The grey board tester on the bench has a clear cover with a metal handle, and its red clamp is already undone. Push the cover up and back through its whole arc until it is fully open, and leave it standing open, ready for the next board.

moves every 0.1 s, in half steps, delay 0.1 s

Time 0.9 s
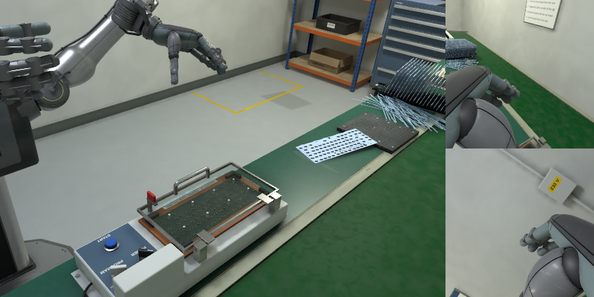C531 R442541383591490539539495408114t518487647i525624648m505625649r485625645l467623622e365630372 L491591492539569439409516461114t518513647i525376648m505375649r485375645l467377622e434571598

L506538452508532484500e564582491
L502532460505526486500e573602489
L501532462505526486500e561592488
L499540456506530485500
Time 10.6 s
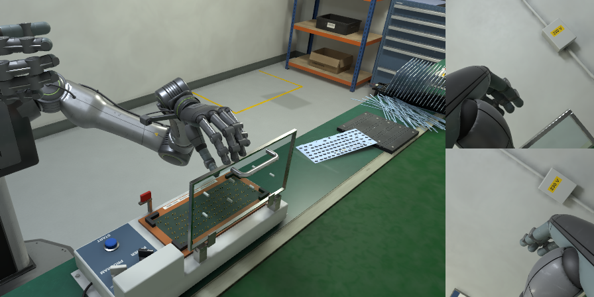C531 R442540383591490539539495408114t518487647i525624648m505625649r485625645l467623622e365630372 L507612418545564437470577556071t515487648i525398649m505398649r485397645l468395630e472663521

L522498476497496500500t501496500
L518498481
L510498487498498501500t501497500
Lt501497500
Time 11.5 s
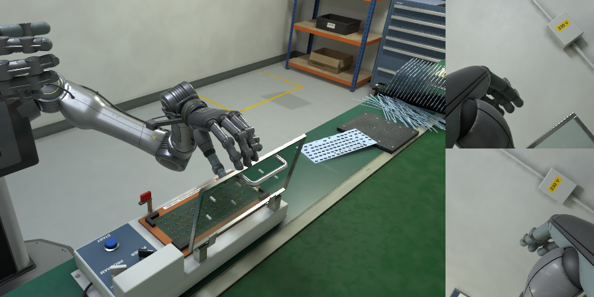C531 R442540383591490539539495408114t518487647i525624648m505625649r485625645l467623622e365630372 L512611413546563438467577555074t517490648i525398649m505398649r485397645l468395630e471664513

L474500522t502505500i500493500m500493500r500493500l500496499
L451500545t502511500i500490500m500490500r500490500l500492497
L428496571t500514500i500490500m500490500r500490500l499490496
L413496587t499513500i500490500m500490500r500490500l499490496
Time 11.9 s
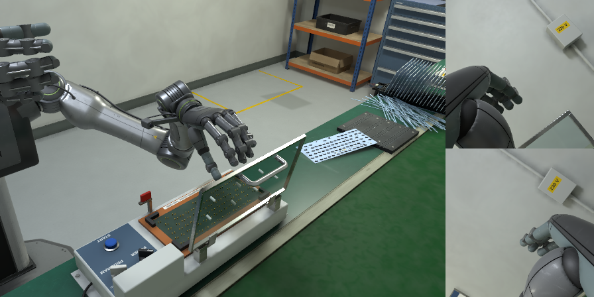C531 R442541383591490539539495408114t518487647i525624648m505625649r485625645l467623622e365630372 L507612418547563438468578554090t519497648i525389650m505389649r485388645l468389628e472664517

L404496595t499511499m500490500r500490500l499491496
L404498595t500508499i500494500m500491500r500491500l500494497
L409500588t500505499i500495499l500496498
L423500574
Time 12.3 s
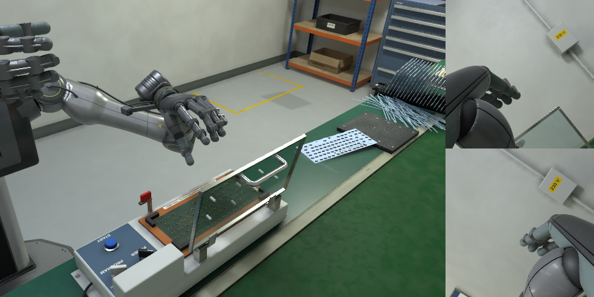C531 R442540384591490539539495408114t518487647i525624648m505625649r485625645l467623622e365630372 L492611434547562437468578553114t518512647i525378649m505377649r485376645l467378623e473661535

L440498556
L460498536
hold
hold
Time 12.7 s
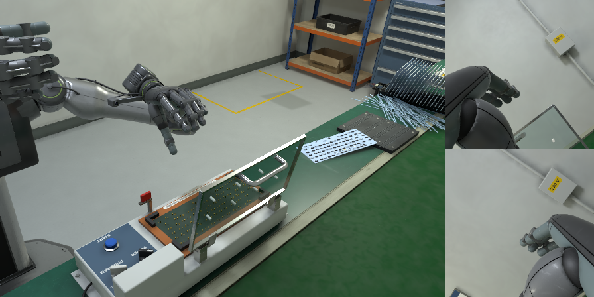C531 R442540383591490539539495408114t518487647i525624648m505625649r485625645l467623622e365630372 L483611443547562438468578554114t518513647i525376649m505375649r485375645l466377622e473654551

L496498501
hold
hold
hold
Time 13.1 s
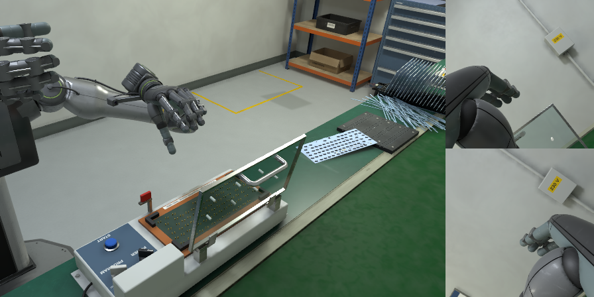C531 R442541383591490539539495408114t518487647i525624648m505625649r485625645l467623622e365630372 L482611443547563438468578554114t518513647i525376649m505375649r485375645l466377622e473653553

hold
hold
hold
hold
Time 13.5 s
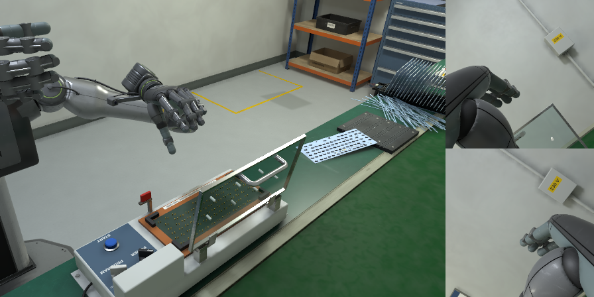C531 R442540383591490539539495408114t518487647i525624648m505625649r485625645l467623622e365630372 L482611443547563438468578554114t518513647i525376649m505375649r485375645l466377622e473653553

hold
hold
hold
hold
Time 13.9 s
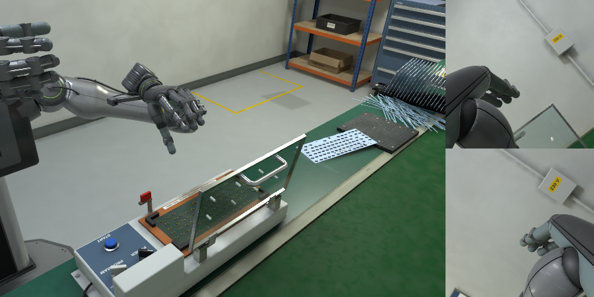C531 R442540383591490539539495408114t518487647i525624648m505625649r485625645l467623622e365630372 L482611443546563438468578554114t518513647i525376649m505375649r485375645l466377622e473653553

done
